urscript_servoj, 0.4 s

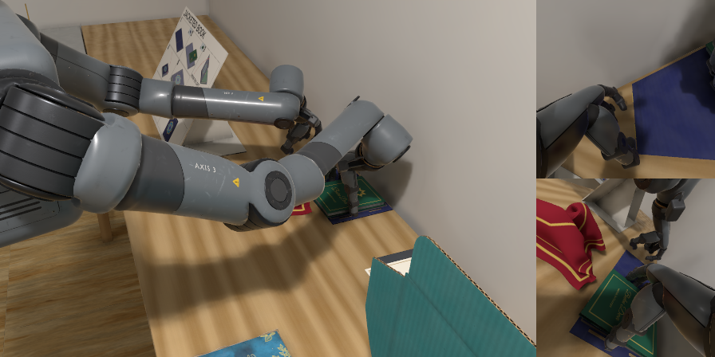R joints 54 10 -25 47 65 -70 -60, 675 -20 798, 0 5 -100, 19 98 5, 96, tips 17 -12 122, 29 109 121, 6 108 124, -18 108 120. L joints 47 21 -43 62 14 -76 52, 707 185 805, -15 18 -97, -96 -28 10, 33, tips 17 -13 110, 27 -81 111, 6 -44 75, -13 -41 67. Torso joints 640. Base. Camera 18 -730 1448, 46 70 -54, 84 -54 1
servoj([0.9345, 0.1728, -0.4313, 0.8178, 1.1411, -1.2216, -1.0394]) # right
rq_move(0) # right
set_thumb([0.017, -0.012, 0.122]) # right
set_index([0.029, 0.109, 0.121]) # right
set_middle([0.006, 0.108, 0.124]) # right
set_ring([-0.018, 0.108, 0.120]) # right
servoj([0.8157, 0.3672, -0.7529, 1.0763, 0.2480, -1.3294, 0.9028]) # left
rq_move(167) # left
set_thumb([0.017, -0.013, 0.110]) # left
set_index([0.027, -0.081, 0.111]) # left
set_middle([0.006, -0.044, 0.075]) # left
set_ring([-0.013, -0.041, 0.067]) # left
set_torso([0.640])
set_base([0.000, 0.000, 0.0000])

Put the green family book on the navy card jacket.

servoj([0.9844, 0.1588, -0.4399, 0.7327, 1.1518, -1.2219, -1.0759]) # right
rq_move(18) # right
set_thumb([0.017, 0.010, 0.126]) # right
set_index([0.029, 0.099, 0.124]) # right
set_middle([0.006, 0.098, 0.125]) # right
set_ring([-0.018, 0.102, 0.122]) # right
servoj([0.8152, 0.3674, -0.7529, 1.0778, 0.2475, -1.3303, 0.9033]) # left
rq_move(168) # left
set_thumb([0.017, -0.012, 0.110]) # left
set_index([0.027, -0.080, 0.112]) # left
set_base([0.000, 0.000, 0.0003])
